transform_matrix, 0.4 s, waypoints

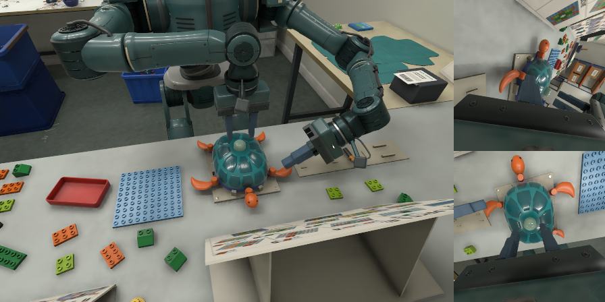R 451 -5 932, 0 1 -100, -9 -100 -1, 42. L 526 94 870, -7 -81 -58, -5 -57 82, 0. Base. Camera 874 -155 1316, -68 19 -71, 28 96 -2
right matrix: 0.996 -0.088 -0.001 0.451 -0.088 -0.996 0.007 -0.005 -0.001 -0.007 -1.000 0.932; gripper: 0.042
left matrix: 0.996 -0.046 -0.072 0.526 -0.085 -0.574 -0.814 0.094 -0.004 0.818 -0.576 0.870; gripper: 0.000
base: 0.000 0.000 0.000

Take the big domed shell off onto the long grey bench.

right matrix: 0.996 -0.088 0.000 0.451 -0.088 -0.996 0.007 -0.006 -0.001 -0.007 -1.000 0.901
left matrix: 0.996 -0.045 -0.071 0.510 -0.084 -0.575 -0.814 0.082 -0.004 0.817 -0.576 0.851
